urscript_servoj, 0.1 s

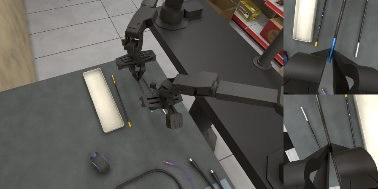R joints 42 32 74 10 66 132, 428 -91 101, 0 21 -98, 100 -4 0, 5. L joints 49 31 79 -2 49 135, 433 52 95, 26 -25 -93, -96 4 -28, 7. Camera 632 361 737, -25 -49 -84, -92 39 4
servoj([0.7410, 0.5582, 1.2921, 0.1691, 1.1477, 2.2969]) # right
rq_move(236) # right
servoj([0.8523, 0.5391, 1.3758, -0.0379, 0.8616, 2.3643]) # left
rq_move(227) # left

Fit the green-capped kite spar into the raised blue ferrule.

servoj([0.7444, 0.5595, 1.2900, 0.1689, 1.1474, 2.2969]) # right
rq_move(255) # right
servoj([0.8937, 0.4961, 1.4835, -0.1998, 0.7116, 2.4924]) # left
rq_move(255) # left
